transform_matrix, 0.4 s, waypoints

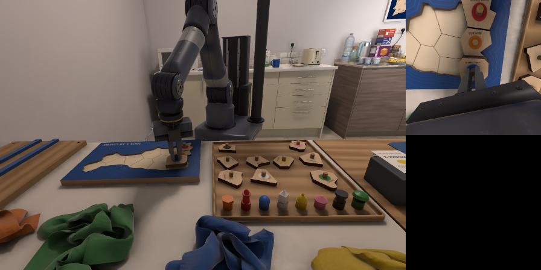R 500 42 857, -8 -5 -100, -68 73 2, 11. Base. Camera 944 394 1170, -80 -45 -40, -47 88 -4
matrix: -0.726 -0.684 -0.076 0.500 -0.682 0.730 -0.050 0.042 0.090 0.015 -0.996 0.857; gripper: 0.011
base: 0.000 0.000 0.000

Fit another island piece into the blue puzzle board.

matrix: -0.727 -0.682 -0.075 0.500 -0.681 0.731 -0.049 0.041 0.088 0.015 -0.996 0.848; gripper: 0.000
